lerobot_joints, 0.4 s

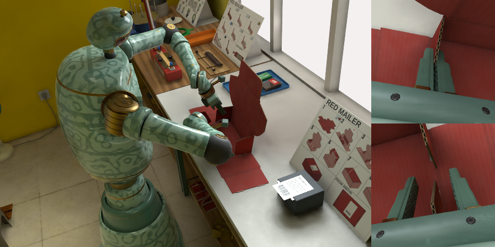R joints 79 34 -109 124 53 -98 134, 444 -118 826, 58 0 -81, 0 -100 -1, 44. L joints 96 31 -115 113 70 -77 118, 500 122 851, 45 -2 -89, -1 -100 1, 2. Torso joints 303. Base. Camera 109 -1281 1845, 12 81 -58, 96 -24 -13
{"right_j1.pos": 79.5, "right_j2.pos": 34.3, "right_j3.pos": -109.3, "right_j4.pos": 123.7, "right_j5.pos": 53.2, "right_j6.pos": -97.6, "right_j7.pos": 133.8, "right_grip.pos": 40, "left_j1.pos": 96.3, "left_j2.pos": 31.5, "left_j3.pos": -115.4, "left_j4.pos": 112.6, "left_j5.pos": 70.0, "left_j6.pos": -77.4, "left_j7.pos": 117.7, "left_grip.pos": 2, "t1.pos": 302.6, "forward.pos": 0.0, "left.pos": 0.0, "turn_left.pos": 0.0}

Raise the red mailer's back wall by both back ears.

{"right_j1.pos": 79.3, "right_j2.pos": 34.0, "right_j3.pos": -109.0, "right_j4.pos": 119.4, "right_j5.pos": 52.0, "right_j6.pos": -93.1, "right_j7.pos": 129.9, "right_grip.pos": 40, "left_j1.pos": 91.4, "left_j2.pos": 32.1, "left_j3.pos": -117.8, "left_j4.pos": 118.5, "left_j5.pos": 53.1, "left_j6.pos": -84.5, "left_j7.pos": 131.7, "left_grip.pos": 0, "t1.pos": 302.4, "forward.pos": 0.0, "left.pos": 0.0, "turn_left.pos": 0.0}
